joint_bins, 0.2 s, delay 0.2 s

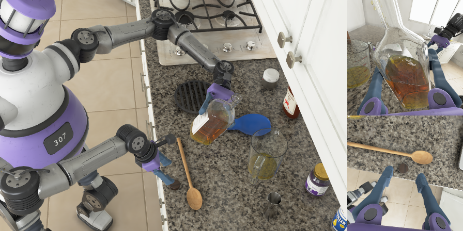R joints 98 5 -96 82 -99 61 -142, 543 114 1009, 36 35 -87, 70 -71 0, 56. L joints 65 73 -73 84 -3 52 -72, 569 350 1078, 47 -88 -4, -79 -44 43, 97. Torso joints 232. Camera 1017 -504 2171, -39 53 -75, 79 61 2

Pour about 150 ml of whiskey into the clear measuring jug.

128 128 128 128 128 128 128 143 114 151 129 156 158 108 76 225 128
